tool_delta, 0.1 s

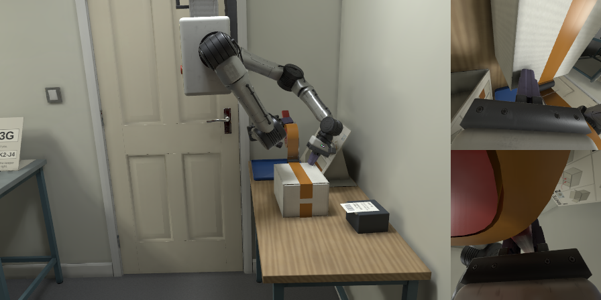R 289 398 1772, 95 -16 26, 0 85 53, 22. L 352 527 1565, -47 88 -1, -88 -47 -1, 0. Base. Camera 680, -1 28 96, 100 4 0

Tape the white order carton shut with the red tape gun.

R500516500498500493478 L499498505501500500500 B500500500
